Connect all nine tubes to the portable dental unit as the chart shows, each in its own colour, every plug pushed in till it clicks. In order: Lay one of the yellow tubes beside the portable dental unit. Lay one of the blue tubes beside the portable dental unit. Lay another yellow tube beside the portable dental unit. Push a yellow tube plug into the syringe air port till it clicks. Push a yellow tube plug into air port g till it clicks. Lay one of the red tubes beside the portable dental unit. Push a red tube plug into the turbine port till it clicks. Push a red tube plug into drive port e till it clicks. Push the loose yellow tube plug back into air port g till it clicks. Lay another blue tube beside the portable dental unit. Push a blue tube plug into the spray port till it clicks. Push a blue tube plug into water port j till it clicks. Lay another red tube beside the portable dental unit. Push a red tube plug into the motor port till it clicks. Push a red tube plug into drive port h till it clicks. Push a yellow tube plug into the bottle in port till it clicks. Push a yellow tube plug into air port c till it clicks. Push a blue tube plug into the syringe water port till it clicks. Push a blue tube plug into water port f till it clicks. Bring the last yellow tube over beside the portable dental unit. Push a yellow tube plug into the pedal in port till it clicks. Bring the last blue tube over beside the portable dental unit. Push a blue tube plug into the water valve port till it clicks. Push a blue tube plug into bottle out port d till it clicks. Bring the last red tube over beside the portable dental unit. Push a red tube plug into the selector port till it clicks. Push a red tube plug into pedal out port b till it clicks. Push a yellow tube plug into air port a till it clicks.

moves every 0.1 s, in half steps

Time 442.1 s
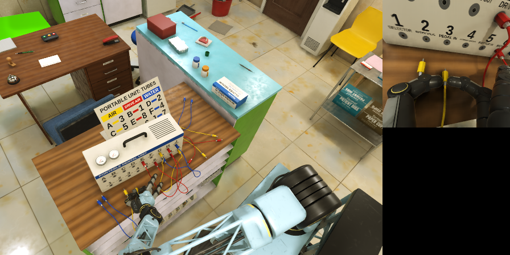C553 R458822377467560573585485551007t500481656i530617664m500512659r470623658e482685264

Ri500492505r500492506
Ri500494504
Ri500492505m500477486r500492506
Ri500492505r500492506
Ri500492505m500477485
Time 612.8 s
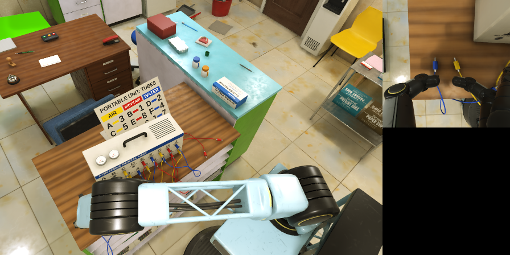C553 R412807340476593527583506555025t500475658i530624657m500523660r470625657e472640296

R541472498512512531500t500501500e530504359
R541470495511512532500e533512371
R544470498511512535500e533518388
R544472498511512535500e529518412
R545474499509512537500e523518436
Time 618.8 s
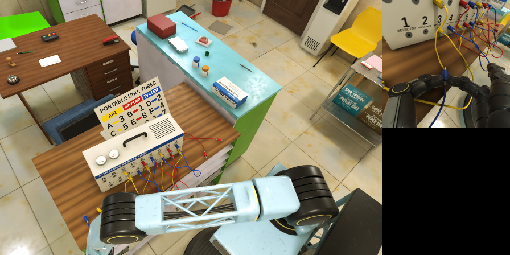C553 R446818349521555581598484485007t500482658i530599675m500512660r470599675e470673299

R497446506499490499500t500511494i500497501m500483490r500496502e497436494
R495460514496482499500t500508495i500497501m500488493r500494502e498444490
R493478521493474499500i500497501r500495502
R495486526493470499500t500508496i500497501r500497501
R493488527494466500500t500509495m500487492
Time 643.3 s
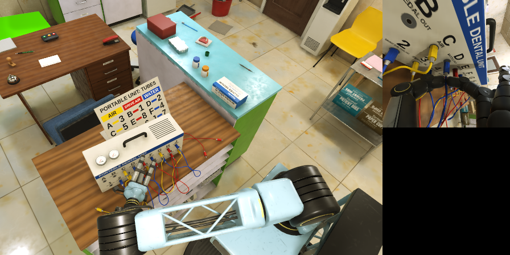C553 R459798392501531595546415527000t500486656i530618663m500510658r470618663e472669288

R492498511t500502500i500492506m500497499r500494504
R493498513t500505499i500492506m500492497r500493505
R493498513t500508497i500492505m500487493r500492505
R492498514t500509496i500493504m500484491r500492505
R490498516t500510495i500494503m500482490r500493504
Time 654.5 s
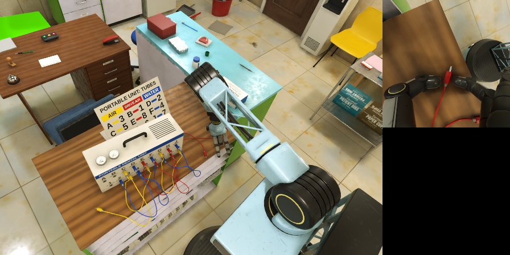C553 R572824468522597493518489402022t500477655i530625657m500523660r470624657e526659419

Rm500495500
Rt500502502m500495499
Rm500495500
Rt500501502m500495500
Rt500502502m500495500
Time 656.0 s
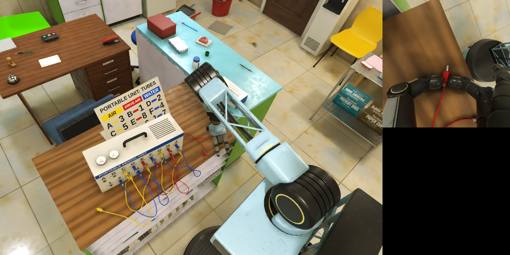C553 R572824468522597492518488402007t500482655i530607669m500513659r470607670e526659419

R501496496t500507499i500492505m500487493r500492505
R501480496t500506499i500492505m500488494r500492505
R499462501501496499500t500504499i500492504m500491495r500493504
R493448507501492499500t500501500m500495497r500495502
R487438510500488500500i500497501m500496498r500499500
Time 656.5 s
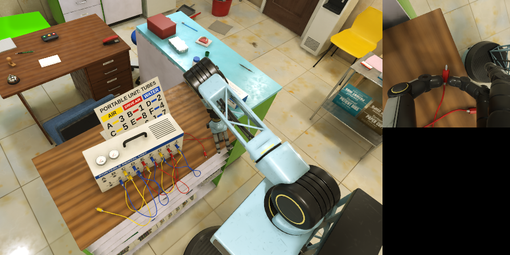C553 R571815468523597494522489403007t500481657i530596676m500512660r470596676e525653418

R481424517501482501500i500501499
R478414520501478501500t500503500i500504498m500496499r500504498
R475410520501476501500t500503499m500495498
R473410519501474501500t500504499i500501500r500500499e498418479
R475410517501474501500t500504498i500498501m500494497r500497501e501418476
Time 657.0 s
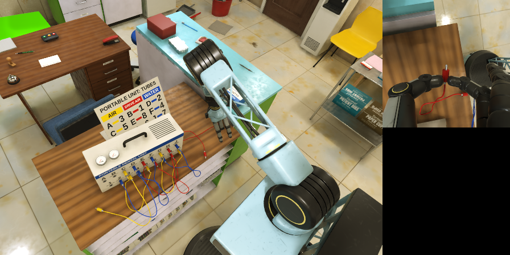C553 R565791473522598501544492410007t500482657i530599674m500512660r470598674e523631413

R476406519501474501500i500496502m500493496e502416472
R475402517500472500500t500505497m500492496r500498502e504418470
R473400516500470500500r500498501e506418467
R472400515501470501500t500506497i500498501m500491496
R473400513500470503500
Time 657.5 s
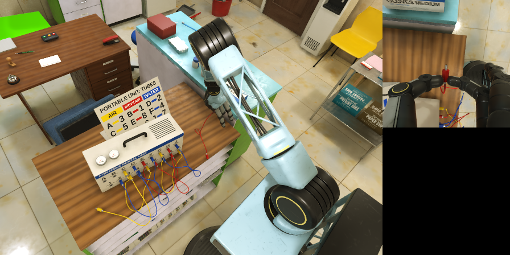C553 R557764478519598509567494426006t500482657i530595676m500512660r470595676e525608405

R473398516499470501500
R475400515500470500500
R473400513500470500500
R476398510500472500500
R479398507500472500500
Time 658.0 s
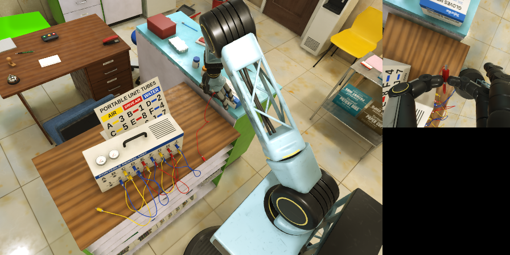C553 R551736481515598515585495448006t500482658i530595676m500512661r470595676e530587393

R479398505500472503500
R479398502497472503500
R483396500499472501500
R483396497499472501500e547436457
R482396496497472503500e552440458
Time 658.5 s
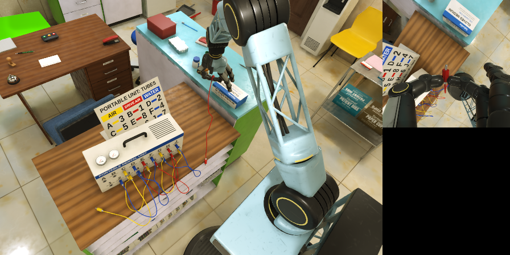C553 R545707481509598518596496474006t500482658i530595676m500512661r470595676e541568381

R484396499499472504500
R484398499500472503500
R484398496499472501500
R483396495499472501500t500506496m500492496
R484396499500472503500
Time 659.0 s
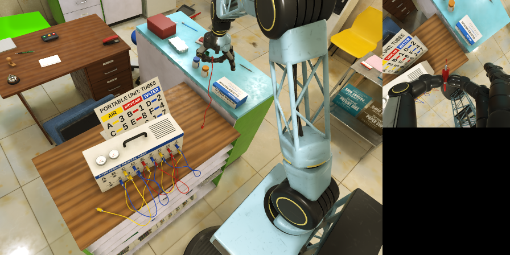C553 R541678480501598520600498501006t500482657i530595676m500512661r470595676e553555368

R484398499500472503500
R484402496500474503500
R486414497501478501500
R489436497500482500500
R493460499499488501500
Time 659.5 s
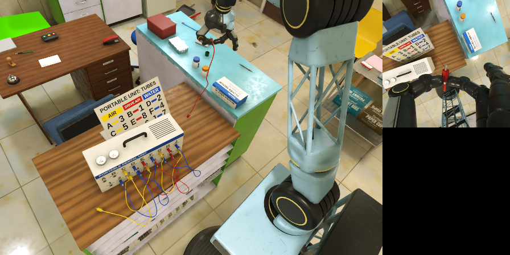C553 R537656479496598521598499522006t500482657i530595676m500512661r470595676e561548360

R497484503m500493497
R500496503t500504498m500496499
R500500500500500500500t500503498i500503498m500497499r500503499
Ri500506497r500506497
Ri500507496r500507497
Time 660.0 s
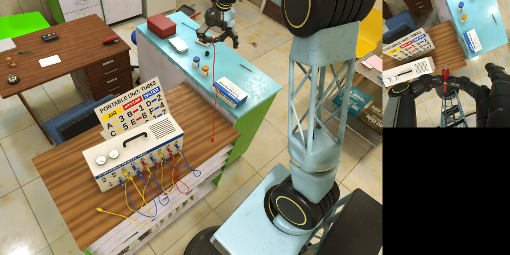C553 R537655479495598520597500523006t500482657i530598674m500512661r470599674e562548360

Ri500506497r500506497
hold
Ri500503499r500503498
hold
hold
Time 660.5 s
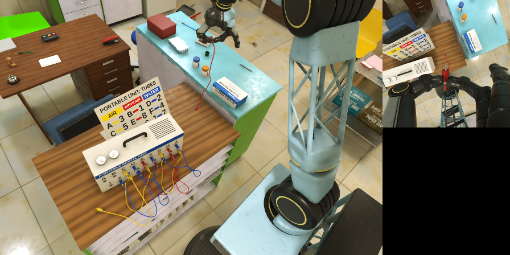C553 R537655479495598520597500523006t500482657i530604672m500512661r470604671e562548360

hold
hold
hold
hold
hold
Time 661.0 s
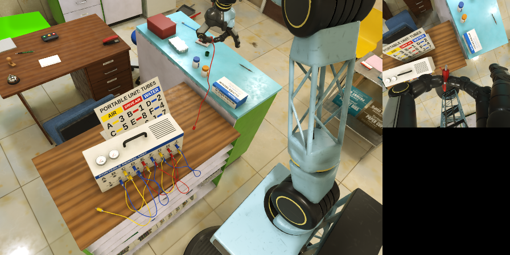C553 R537655479495598520597500523006t500482657i530604672m500512661r470605671e562548360

hold
hold
hold
hold
hold
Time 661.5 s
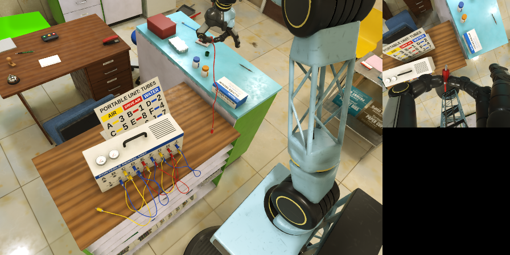C553 R537655479495598520597500523006t500482657i530604672m500512661r470605671e562548360

hold
hold
hold
hold
hold
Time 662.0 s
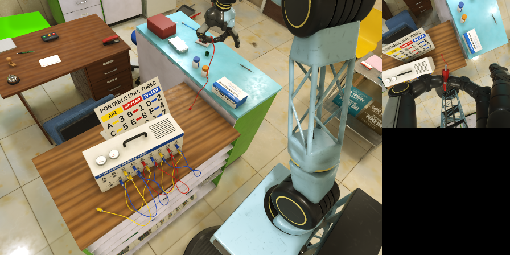C553 R537655479495598520597500523006t500482657i530604672m500512661r470605671e562548360

hold
hold
hold
hold
hold
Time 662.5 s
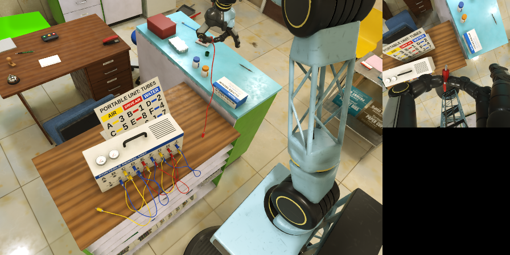C553 R537655479495598520597500523006t500482657i530604672m500512661r470605671e562548360

hold
hold
hold
hold
hold
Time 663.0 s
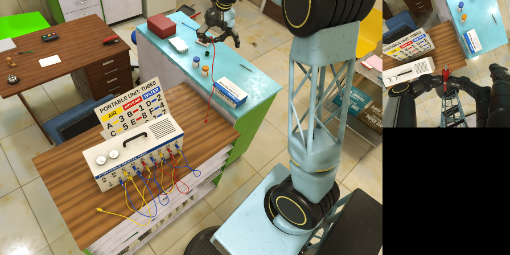C553 R537655479495598520597500523006t500482657i530604672m500512661r470605671e562548360

hold
hold
hold
hold
hold
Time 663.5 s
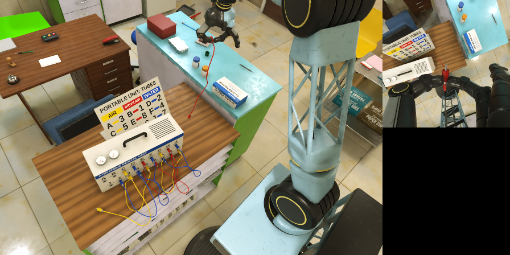C553 R537655479495598520597500523006t500482657i530604672m500512661r470605671e562548360

hold
hold
hold
hold
hold
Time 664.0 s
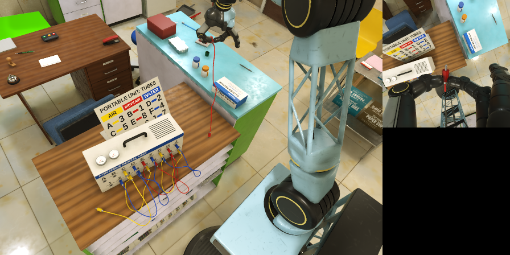C553 R537655479495598520597500523006t500482657i530604672m500512661r470605671e562548360

hold
hold
hold
hold
hold
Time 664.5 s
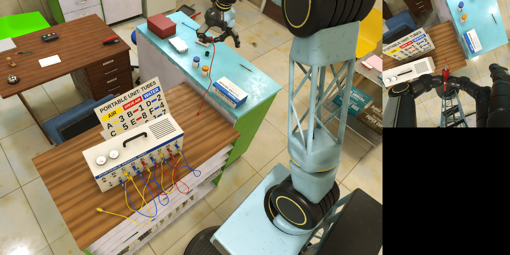C553 R537655479495598520597500523006t500482657i530604672m500512661r470605671e562548360

hold
hold
hold
hold
hold
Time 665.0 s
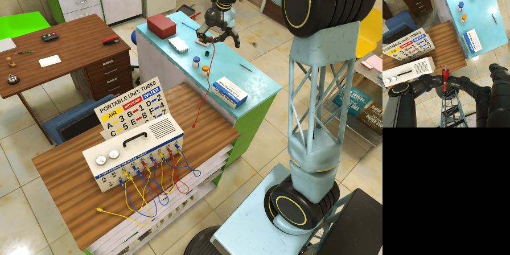C553 R537655479495598520597500523006t500482657i530604672m500512661r470605671e562548360

hold
hold
hold
hold
hold
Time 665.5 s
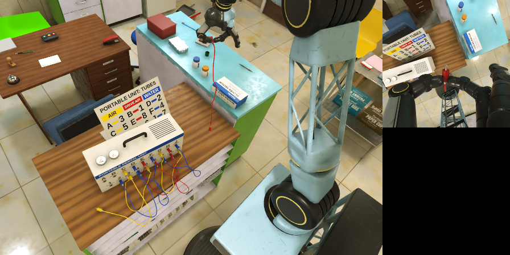C553 R537655479495598520597500523006t500482657i530604672m500512661r470605671e562548360

hold
hold
hold
hold
hold
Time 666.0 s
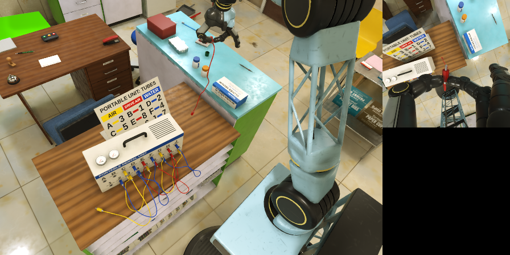C553 R537655479495598520597500523006t500482657i530604672m500512661r470605671e562548360

hold
hold
hold
hold
hold
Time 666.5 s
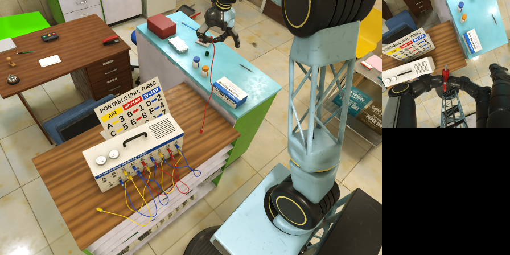C553 R537655479495598520597500523006t500482657i530604672m500512661r470605671e562548360

hold
hold
hold
hold
hold
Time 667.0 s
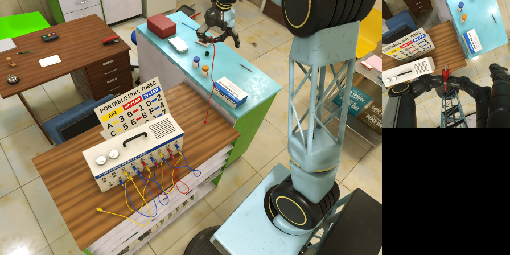C553 R537655479495598520597500523006t500482657i530604672m500512661r470605671e562548360

hold
hold
hold
hold
hold
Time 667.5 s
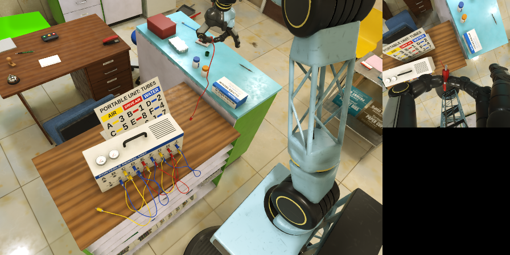C553 R537655479495598520597500523006t500482657i530604672m500512661r470605671e562548360

hold
hold
hold
hold
hold
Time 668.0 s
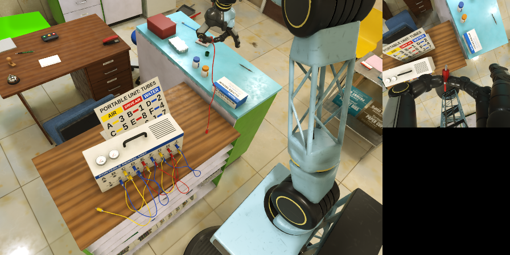C553 R537655479495598520597500523006t500482657i530604672m500512661r470605671e562548360

hold
hold
hold
hold
hold
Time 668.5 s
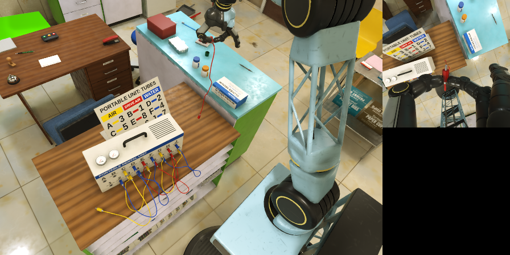C553 R537655479495598520597500523006t500482657i530604672m500512661r470605671e562548360

hold
hold
hold
hold
hold
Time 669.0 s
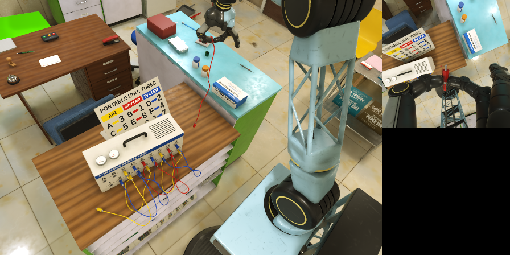C553 R537655479495598520597500523006t500482657i530604672m500512661r470605671e562548360

hold
hold
hold
R500498497
R500498492500498500500
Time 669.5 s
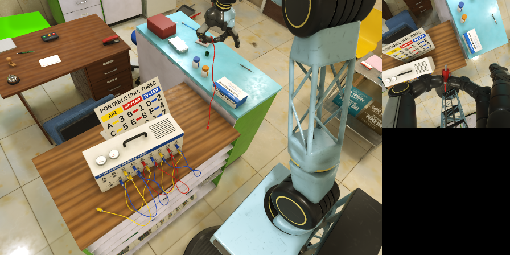C553 R537654479495598520597500523006t500482657i530604672m500512661r470605671e562548359

R501496484500496500500
R504494479500494500500
R504492470500492500500
R502492463499490499500
R498490459499490499500
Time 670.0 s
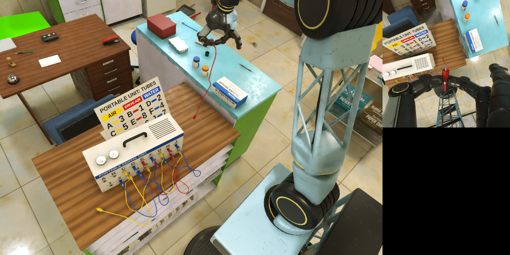C553 R537653471494598520595500530006t500482657i530604672m500512661r470605671e566545354

R493492455499488501500
R486490454499486501500
R481490451499486499500
R471490450499488499500
R462488450500488500500i500500499
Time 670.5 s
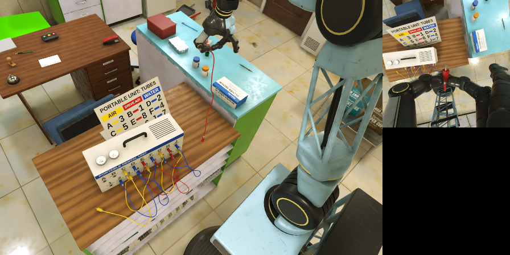C553 R532650458492598519591500542006t500482657i530604672m500512661r470605671e571541344

R457490450500486500500
R451490450500486500500
R440492450497488500500
R433490452497490500500
R427494455500492500500
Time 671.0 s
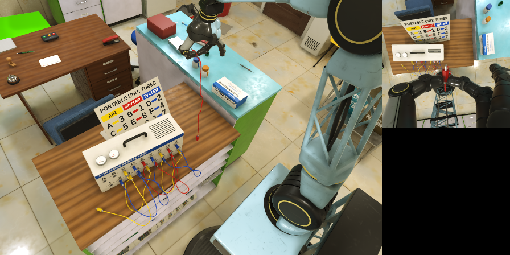C553 R516648444490598518586500552006t500482657i530604671m500512661r470605671e573539337

R420496456500492500500
R412496459499494501500
R406498462499496501500
R403500465
R402500466
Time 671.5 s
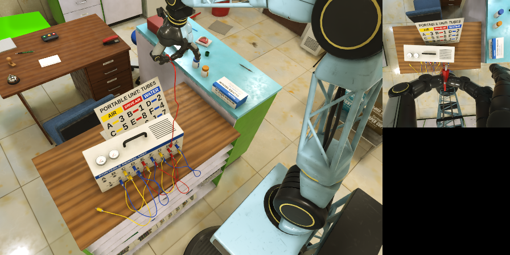C553 R491647434489598517584500555006t500482657i530604671m500512661r470605671e567540337

R403500462
R403500459m500496498
R404500455i500500501
R406500451i500499501r500499501
R407500449t500504498r500498501
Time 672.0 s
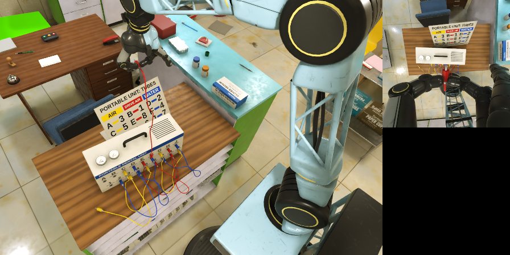C553 R465647422489598517584500555006t500482657i530604672m500512661r470604671e555543337

R407500447t500503498
R410502444r500499500
R413502444r500501500
R416504446i500501500
R420506451r500501500
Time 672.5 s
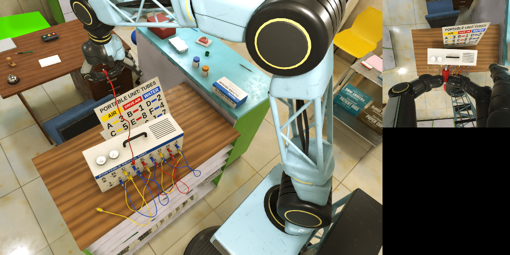C553 R440648406489598517584500555006t500482657i530604672m500512661r470604672e542548335

R426512453
R431516456
R438520460
R444524466501500501500
R451530470
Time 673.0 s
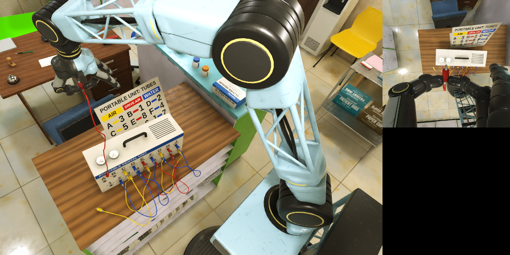C553 R423653396489598517584499555006t500482657i530604672m500512661r470604672e530554334

R457532473
R463532478
R469532484
R477532486
R483530489
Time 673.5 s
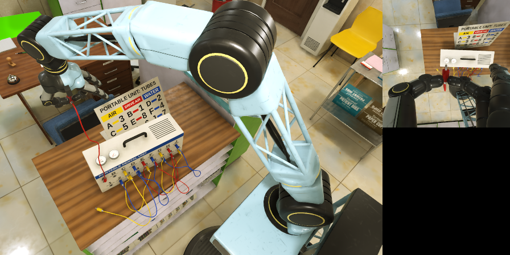C553 R414662390489598517584500555006t500482657i530604672m500512661r470604672e522560333

R489530492
R491530497e492508509
R496528501
R500524503
R500520500
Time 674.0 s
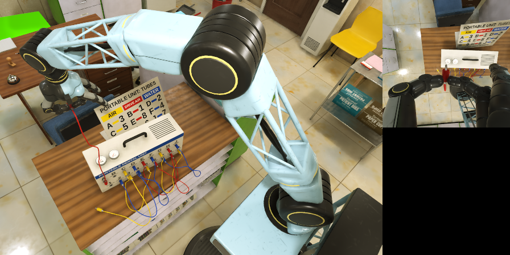C553 R412670390489598517584500555006t500482657i530604672m500512661r470604672e518562334

R500516497
R499512499
R500506500
R501502501
hold
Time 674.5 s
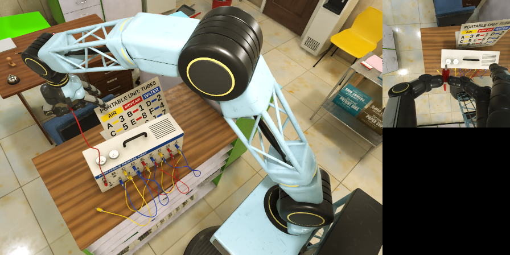C553 R412672390489598517584500555006t500482657i530604672m500512661r470604672e517563334

hold
R500500500
hold
hold
hold
hold
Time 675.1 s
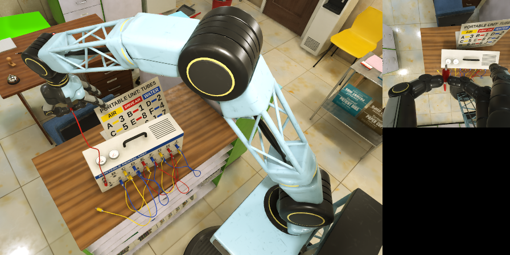C553 R412672390489598517584500555006t500482657i530604672m500512661r470604672e517563334

hold
hold
R505516491
R512534484500498500500
R514542480500498497500
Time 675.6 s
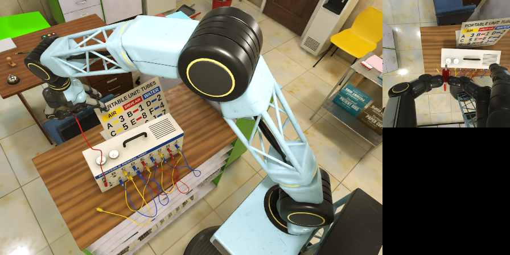C553 R413676388489598517583500555006t500482657i530604672m500512661r470604672e517563333

R514544480
R512546481
R515546481499498499500
R517542477
R518542473500498497500
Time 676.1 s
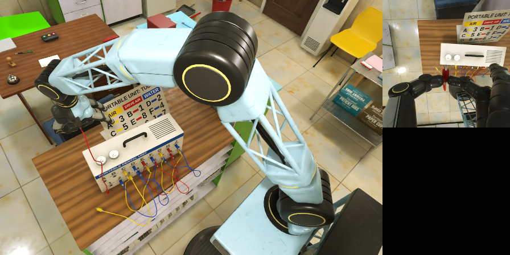C553 R417688382490598517583499556006t500482657i530604672m500512661r470604672e515564332

R528544460
R536546446500498497500
R544548434500498497500
R548552427500498497500
R547558428499498496500
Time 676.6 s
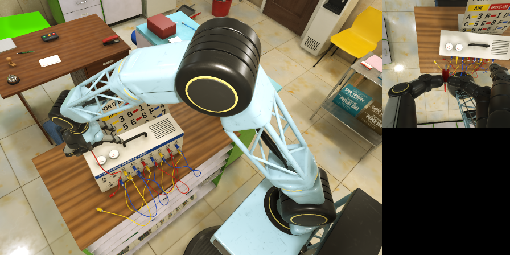C553 R427702367492598517582496558006t500482657i530604672m500512661r470604672e516563324

R544566434499498496500
R540578444499498496500
R534584450499496496500i500500499e471524486
R529590456499496496500e463532489
R525594463499498496500e456540488
